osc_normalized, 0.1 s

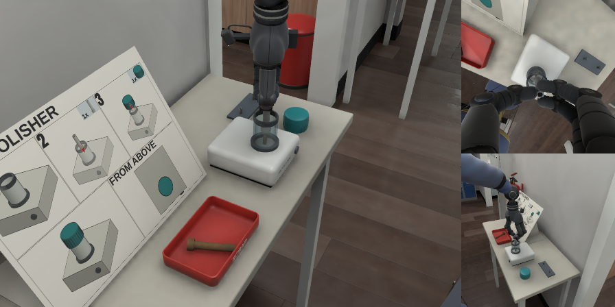R 610 109 1023, 5 -4 -100, 73 -68 6, 0, tips 0 -13 159, 15 7 158, -15 10 160. Camera -1 685 1566, 61 -48 -63, -62 -78 0

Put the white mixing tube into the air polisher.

[0.000, -0.001, -0.013, 0.000, 0.000, 0.000, 1.00, 0.000, 0.000, 0.000, 0.000, 0.000, 0.000, 0.000, 0.000, 0.000]
